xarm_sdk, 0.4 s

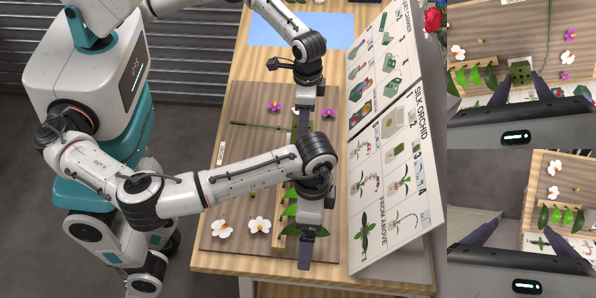R 576 -318 219, 0 0 -100, 0 100 0, 128. L 553 52 157, 1 1 -100, -1 100 1, 56. Base. Camera 549 -896 1149, -15 64 -75, 99 16 -6
right.set_servo_cartesian([576.0, -317.9, 219.1, -180.0, -0.1, 179.9])
right.set_gripper_position(850)
left.set_servo_cartesian([553.3, 52.0, 157.4, 179.7, 0.4, -179.4])
left.set_gripper_position(371)
base.move(0.0, 0.0, 0.0)

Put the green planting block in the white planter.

right.set_servo_cartesian([575.9, -318.0, 219.2, -180.0, -0.1, 179.9])
left.set_servo_cartesian([553.0, 51.5, 147.8, 179.7, 0.4, -179.4])
left.set_gripper_position(304)
